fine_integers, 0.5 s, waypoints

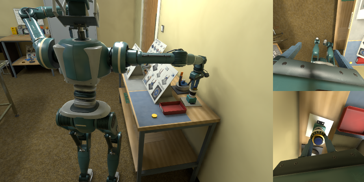R 252 -731 142, 1 0 -100, -64 77 -1, 39. L 382 167 420, 0 0 -100, 0 -100 0, 110. Base. Camera -822 -365 684, 87 6 -50, 8 -100 3
25208,-73132,14200,-10616,29482,-88,3854,38241,16691,41971,31412,18,11,11000,0,0,0

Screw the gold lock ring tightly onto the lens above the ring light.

25058,-73096,14026,7395,30483,91,127,38218,16650,41993,31412,20,10,11000,33,21,-5
